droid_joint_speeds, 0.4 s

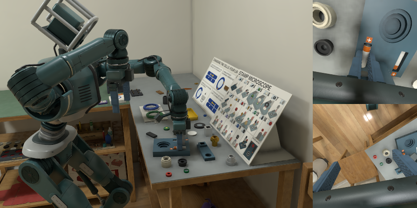R joints 132 58 -100 116 -58 104 -120, 343 -241 288, 0 -1 -100, 0 100 -1, 110. L joints 94 -1 -106 65 -79 77 73, 504 -49 38, -1 0 -100, -16 99 0, 13. Torso joints 300. Base. Camera 659 -1148 616, -20 92 -33, 98 19 -5

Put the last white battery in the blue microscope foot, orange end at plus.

[0.00, 0.00, 0.00, 0.00, 0.00, 0.00, 0.00, 0.00, 0.00, 0.00, 0.00, 0.00, 0.00, 0.00, 0.00, 0.74, 0.000, 0.000, 0.000, 0.000]
